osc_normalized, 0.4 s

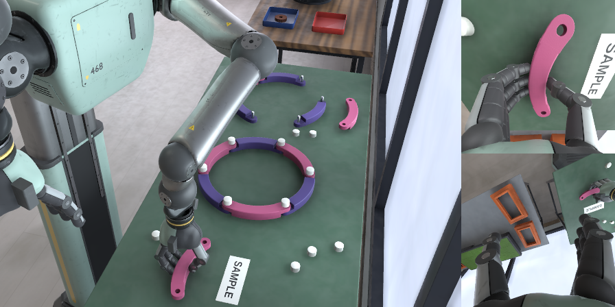R 398 -468 439, 0 0 -100, 0 100 0, 126, tips 0 -75 145, 23 74 147, 0 74 147, -23 74 147. L 379 -124 25, 0 0 -100, 98 21 0, 25, tips 0 21 144, 23 -20 146, 0 -22 146, -23 -21 146. Base. Camera 849 -692 934, -41 67 -62, 85 52 1

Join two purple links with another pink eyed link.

[0.000, 0.000, 0.000, 0.000, 0.000, 0.000, -1.00, 0.000, 0.000, 0.000, 0.000, 0.000, 0.000, 0.000, 0.000, 0.000, 0.000, 0.000, 0.000, -0.011, 0.069, 0.278, 0.002, 0.001, 0.055, 0.83, 0.000, 0.000, 0.000, 0.000, 0.000, 0.000, 0.000, 0.000, 0.000, 0.000, 0.000, 0.000, 0.000, 0.000, 0.000]
